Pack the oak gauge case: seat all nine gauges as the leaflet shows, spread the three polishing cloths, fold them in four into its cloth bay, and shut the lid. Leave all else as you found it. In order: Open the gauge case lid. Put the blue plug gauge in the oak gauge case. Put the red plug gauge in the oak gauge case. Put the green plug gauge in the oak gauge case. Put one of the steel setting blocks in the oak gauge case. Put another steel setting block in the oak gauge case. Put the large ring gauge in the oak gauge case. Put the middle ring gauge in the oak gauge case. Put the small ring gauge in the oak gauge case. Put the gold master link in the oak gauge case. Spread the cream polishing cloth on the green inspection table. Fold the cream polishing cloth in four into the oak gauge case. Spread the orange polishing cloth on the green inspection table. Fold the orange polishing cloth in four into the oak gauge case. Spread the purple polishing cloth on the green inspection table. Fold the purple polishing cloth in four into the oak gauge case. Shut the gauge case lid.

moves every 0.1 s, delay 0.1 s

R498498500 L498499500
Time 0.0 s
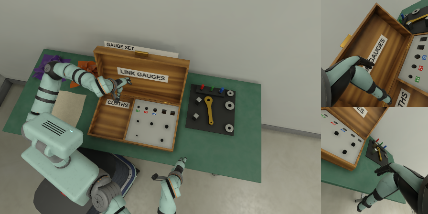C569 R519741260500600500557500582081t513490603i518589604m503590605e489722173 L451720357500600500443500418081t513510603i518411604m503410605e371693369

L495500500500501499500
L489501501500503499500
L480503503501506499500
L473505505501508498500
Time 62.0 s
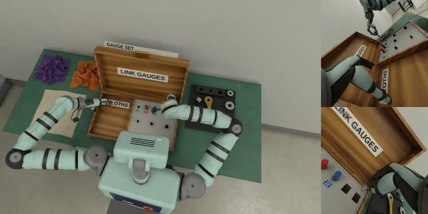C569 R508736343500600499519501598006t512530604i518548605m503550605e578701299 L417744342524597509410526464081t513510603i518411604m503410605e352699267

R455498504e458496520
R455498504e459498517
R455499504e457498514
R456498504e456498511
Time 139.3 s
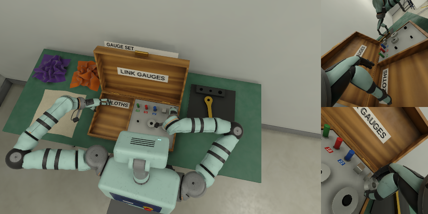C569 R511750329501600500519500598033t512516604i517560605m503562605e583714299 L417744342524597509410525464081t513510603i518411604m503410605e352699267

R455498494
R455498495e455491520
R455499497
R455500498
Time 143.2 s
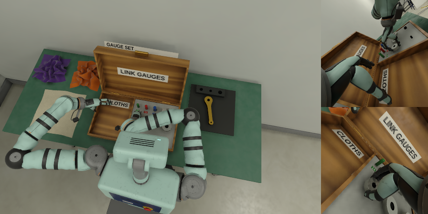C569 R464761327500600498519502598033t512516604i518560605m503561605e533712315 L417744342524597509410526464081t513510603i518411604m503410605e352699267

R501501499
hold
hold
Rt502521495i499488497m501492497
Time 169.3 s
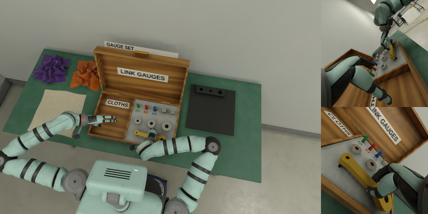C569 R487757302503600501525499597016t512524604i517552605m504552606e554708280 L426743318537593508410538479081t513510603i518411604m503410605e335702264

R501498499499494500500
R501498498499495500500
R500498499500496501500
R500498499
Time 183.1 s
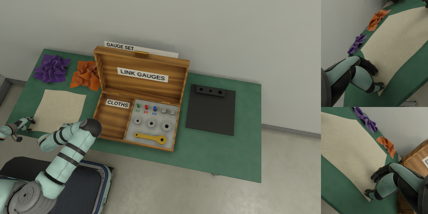C569 R363773313501600500519500598030t513518604i518561606m503561605e424694297 L304773322500600500481500402030t512482604i518440605m503439605e227710308

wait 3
R500499500i500499499
hold
hold
R500499499
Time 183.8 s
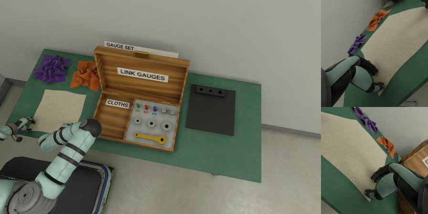C569 R363773313501600500519500598030t513518604i518560605m503561605e423694297 L304773322500600500481500402030t513482604i518440605m503439605e227710308

Lt501501500
Lm500501500
R500499500t500504500i500497500m500495500 L500500500t500495500i500505500m500505500
R500500501 L500500501
R501500501t500504500 L500501501i500505500m500505500
R501500501t500504500i500497500m500495500 L501501501t500496500i500505500m500505500
R501500502i500497500 L501501502t500496500i500505500m500505500
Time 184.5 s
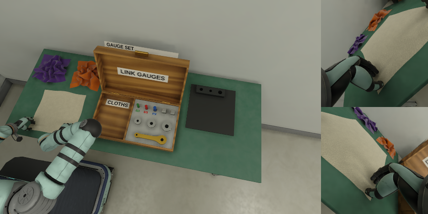C569 R363773314501600500519500598023t513522604i518557605m503556605e424694297 L304773323500600500480500402021t513478604i518444605m504444605e227710308

R501500502t500504500m500496500 L501501502i500505500m500505500
R501500502t500504500i500497500m500495500 L500501502t500496500i500505500m500505500
R501500502i500497500 L500501502t500496500i500505500m500505500
R501500502t500504500i500497500m500496500 L500501502t500496500i500505500m500505500
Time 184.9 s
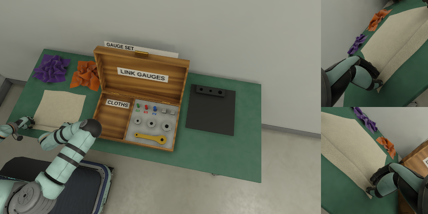C569 R363773315501600500519500598014t513525604i518554605m503550605e424694297 L304773324500600500481500402011t513474604i518451605m504450605e227710308

Rt500504500i500497500m500495500 L501501501t500495500i500505500m500505500e502498503
R501500501t500504500i500497500e499498501 L501501501t500495500i500505500m500505500
R501500502t500504500i500497500m500495500e499498501 L500501502t500495500i500505500m500505500
Rt500504500i500497500m500495500e499500500 Lt500495500i500505499m500505500
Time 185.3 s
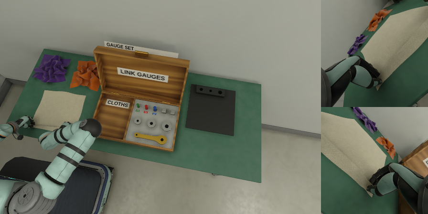C569 R363773316501600500519500598006t513529604i518550605m503545605e424693297 L304773325500600500481500402001t512470605i518456606m504456605e228709309

Rt500504500i500497500m500495500 L500501500t500494500i500505499m500505500
Rt500504500i500496500m500495500 Lt501492498i500506498m500502499
Rt500505500m500496500 Lt502480492i498513494m500506496
Rt500506500i500496501 Lt503471486i497520490m501510494
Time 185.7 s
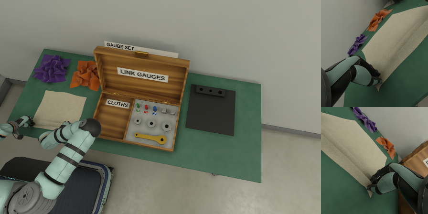C569 R363773317501600500519500598000t513531605i518547605m503541606e424693297 L304773325500600500480500402000t513469606i519458606m503458606e228708309

Rt500502499i500495500m500499499 Lt503469485m501511494
Ri500493499
Rt500507498i500496499m500497499
Rt501514496i499493497m501495498 Li496520490
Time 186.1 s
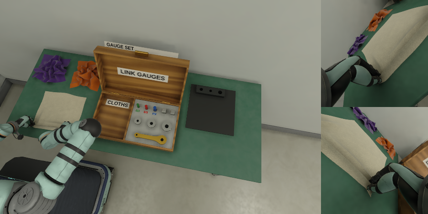C569 R363773317501600500519500598000t513531605i518543606m503541606e424693297 L304773325500600500481500402000t513467605i519458605m504462604e228708309

R500501499t502524491i498487494m501492496
Rt503532485i498481490m502489494
hold
hold
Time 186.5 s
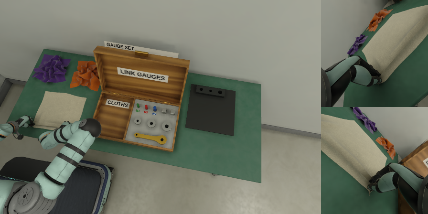C569 R363773317501600500519500598000t513534605i517544606m502539605e423693297 L304773325500600500481500402000t513467605i519459605m504462604e228708309

R501498500 L500498501
R502496501 L500495502
R502492502 L500491502
R501488503 L501488503
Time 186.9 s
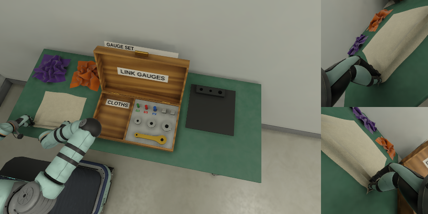C569 R363772317500600500519500598000t513536605i517545606m502539606e424692297 L304772326500600500481500402000t513467605i519459605m504462604e228708309

R501485505 L501486505
R502484506500501500500 L502484507
R503484507 L502484509
R503485508i498479490 L502485510
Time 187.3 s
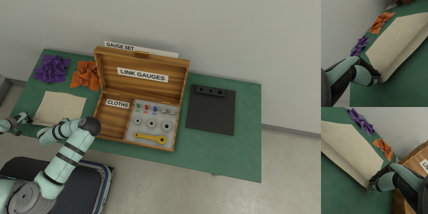C569 R364766320500600500520500598000t513537605i517545606m502539606e425688297 L305766329500600500481500402000t513467605i519459605m504462604e228704310

R502485508 L502484510
R502484509e503487499 L502485509
R502488507e500488500 L502488507
R501491504 L502490505
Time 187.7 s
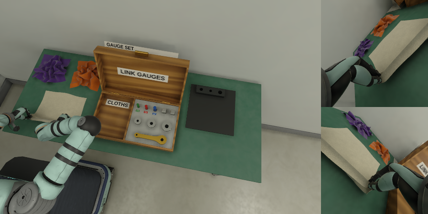C569 R364760324500600500520500598000t513537605i519545606m502538605e426683296 L306760334500600500481500402000t513467605i519459605m504462604e228700312

R501493502 L501493503
L500496501
R501498500
hold
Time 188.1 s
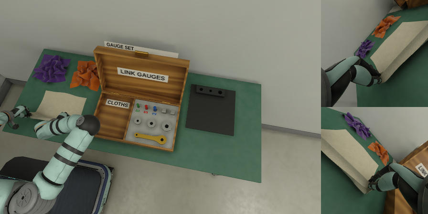C569 R365758325500600500520500598000t513537605i519545606m502538605e426680296 L306758335500600500481500402000t513467605i519459605m504462604e228698313

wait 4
L500499499
hold
hold
R501497501 L500497502
R501495504 L501495505
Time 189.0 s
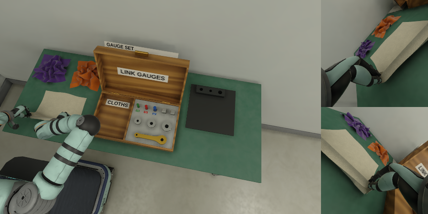C569 R365758326500600500520500598000t513537605i519545606m502538605e426680296 L306758335500600500481500402000t513467605i519459605m504462604e228698313

R502492507 L502493508
R503491510 L503491511
R504489513 L503489514
R505488516 L503487516e503490504
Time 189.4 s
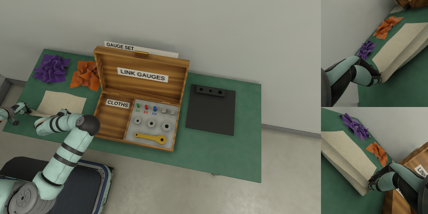C569 R366755330500600500520500598000t513537605i519545606m502538605e427678296 L307755340500600500481500402000t513467605i519459605m504462604e229696313

R505490517 L504489518e505490505
R504493517 L504492519
R504498518 L504497519
R505502518 L504502519
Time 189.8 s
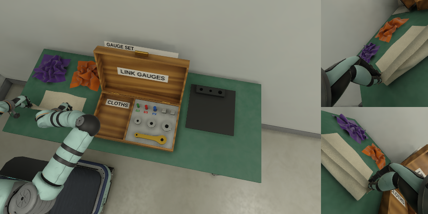C569 R367752338500600500520500598000t513537605i519545606m502538605e428676295 L309752349500600500481500402000t513467605i519459605m504462604e231692315

R505505518 L504505519
R505507519 L504506519
R505507519 L504507519
R504508518501499501500 L504508519
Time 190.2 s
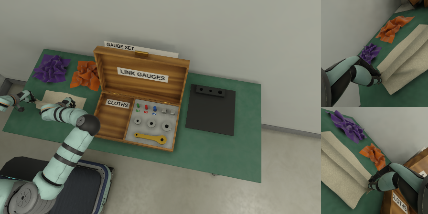C569 R369755347500600499520501598000t513537605i519545606m502538605e427678296 L310754358500600499481499402000t513467605i519459605m504462604e234694317

R504510516 L504509518
R504512515501500500500 L503511516
R504513515 L503513515
R503514514e491510505 L503515514
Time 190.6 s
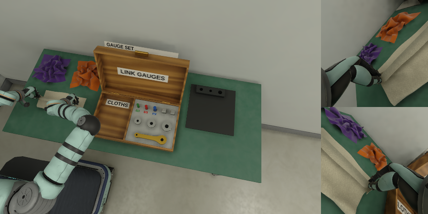C569 R371760354500600500519500598000t513537605i519545606m502538605e425683297 L312759366500600500481500402000t513467605i519459605m504462604e238697319

R503515513 L503516514
R503514513 L502515514
R503512510 L502512511
R502509507 L502509507
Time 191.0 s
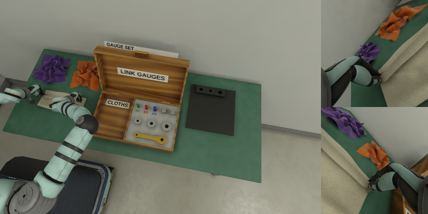C569 R372766361500600500519500598000t513537605i519545606m502538605e422687298 L313766373500600499481499402000t513467605i519459605m504462604e242702320

R502505504 L501505504
R501502501 L501502501
hold
R500499499
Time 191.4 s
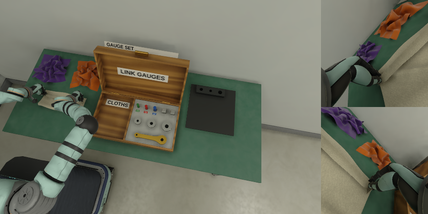C569 R372769363500600500519500598000t513537605i519545606m502538605e421690299 L314769375500600500481500402000t513467605i519459605m504462604e244704320

L500499499
hold
Rt503526486 Lt503472486i496519490
R501497499t502516492i498488494m501498497 L500497499t502481491i498511495m500501498
Rt500497499i499504499m501511500 Lt500500498i499494500m499488501
R500497499t499483500i499514499m500518500 L500497498t499513500i498483501m499479502
